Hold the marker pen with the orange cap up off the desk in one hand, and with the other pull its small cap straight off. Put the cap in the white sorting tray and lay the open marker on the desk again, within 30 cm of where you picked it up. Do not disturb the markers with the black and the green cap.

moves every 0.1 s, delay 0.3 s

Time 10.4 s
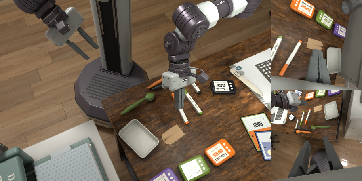C558 R469637369562575477440526424034e365588396 L538671336507582443419471449000e585607403

L507512502501505494500
L511520503502507491500
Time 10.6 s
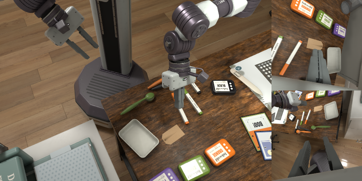C558 R469637369562575477440526424034e366588396 L538671335507582443419471449000e585607403

L515525503502510489500
L517528502503511487500
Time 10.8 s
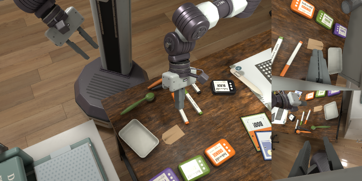C558 R469637369562575477440526425034e366588396 L539674335509582443416475451005e585607404

L518528502503511487500
L514526502503509489500
